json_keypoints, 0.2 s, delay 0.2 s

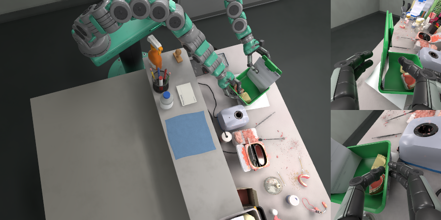R 763 226 61, 75 27 -60, 15 -96 -24, 5, tips 0 -10 145, 12 12 146, -12 13 146. L 739 379 153, 90 -1 -44, 2 -100 7, 56, tips 0 37 145, 12 -37 146, -12 -37 147. Camera 872 -353 1209, -23 18 -96, 61 79 1
{"right": {"points": [672.9, 193.6, 133.3, 761.3, 238.5, 64.5, 765.2, 214.1, 58.3], "thumb": [0.0, -10.1, 144.9], "index": [11.5, 12.2, 146.3], "middle": [-11.5, 12.7, 146.4]}, "left": {"points": [631.0, 380.5, 205.4, 739.9, 341.3, 155.6, 738.1, 417.5, 150.4], "thumb": [0.0, 36.6, 145.4], "index": [11.5, -36.5, 146.5], "middle": [-11.5, -37.2, 146.6]}}

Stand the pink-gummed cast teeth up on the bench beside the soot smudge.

{"right": {"points": [654.8, 187.4, 168.0, 739.3, 242.4, 98.2, 746.6, 193.4, 86.9], "thumb": [0.0, -24.1, 145.9], "index": [11.5, 23.3, 146.3], "middle": [-11.5, 23.6, 146.4]}, "left": {"points": [606.6, 379.1, 208.4, 715.2, 339.0, 157.1, 712.4, 419.2, 151.7], "thumb": [0.0, 38.8, 145.2], "index": [11.5, -38.4, 146.7], "middle": [-11.5, -38.3, 146.8]}}
